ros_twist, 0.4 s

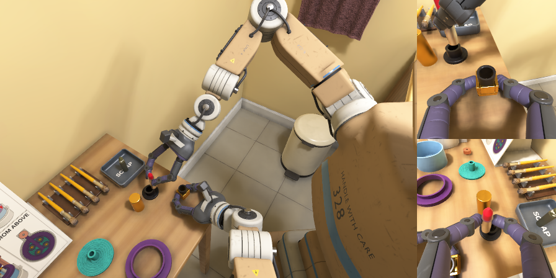R 537 -195 80, 65 49 -59, 61 -80 1, 10, tips 0 -13 145, 0 14 146. L 460 -180 17, 60 -64 -48, -73 -68 0, 20, tips 0 19 144, 0 -18 146. Base. Camera 417 152 666, -5 -63 -78, -100 7 1

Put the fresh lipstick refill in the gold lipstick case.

right_twist: {linear: {x: -0.172, y: 0.020, z: 0.040}, angular: {x: -0.01, y: 0.00, z: 0.24}}
right_gripper: {position: 0.000}
right_thumb: {thumb_x: 0.000, thumb_y: 0.000, thumb_z: 0.000}
right_index: {index_x: 0.000, index_y: 0.000, index_z: 0.000}
left_twist: {linear: {x: -0.001, y: 0.000, z: 0.000}, angular: {x: 0.00, y: 0.00, z: 0.00}}
left_gripper: {position: 0.005}
left_thumb: {thumb_x: 0.000, thumb_y: 0.000, thumb_z: 0.000}
left_index: {index_x: 0.000, index_y: 0.000, index_z: 0.000}
cmd_vel: {linear: {x: 0.000, y: 0.000}, angular: {z: 0.000}}
